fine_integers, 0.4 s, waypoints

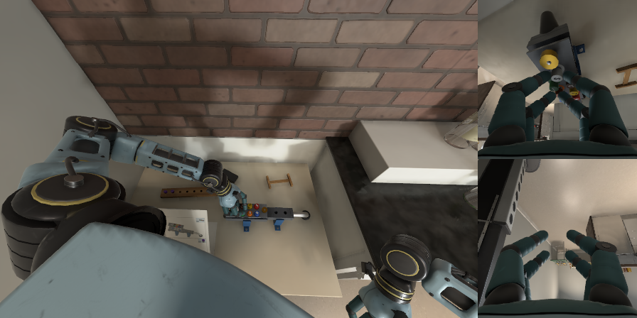R 191 -268 1063, -61 -20 -76, 31 -95 0, 26, tips 18 -21 131, 19 21 131, -19 20 131, -19 -21 131. L 328 158 976, 6 -42 -91, 99 15 0, 16, tips 19 16 131, 19 -17 131, -19 -10 131, -19 9 131. Base. Camera 117 38 1616, 52 31 -80, 50 -86 0
19094,-26760,106309,28176,4408,-10314,2575,1804,-2083,13129,1857,2112,13122,-1857,2037,13076,-1857,-2060,13082,32764,15750,97570,18201,21063,-4003,1634,1881,1556,13106,1857,-1699,13143,-1857,-982,13111,-1857,904,13133,0,0,0

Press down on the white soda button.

19080,-26761,106312,28181,4410,-10317,2573,1803,-2077,13133,1857,2157,13149,-1857,2013,13062,-1857,-2071,13077,32769,15757,97567,18201,21063,-4003,0,1881,648,12763,1857,-201,12541,-1857,804,12396,-1857,-942,12407,-3,1,0
